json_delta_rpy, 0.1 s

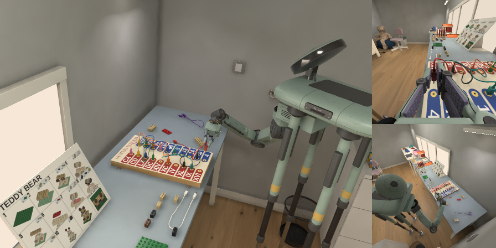R 447 328 908, -53 81 -25, 83 55 0, 11. Base. Camera -531 1322 1749, 67 -57 -47, -62 -78 7

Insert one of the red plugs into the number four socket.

{"arm": {"position": {"x": 0.0, "y": 0.4, "z": -10.6}, "grip": 0.00}}
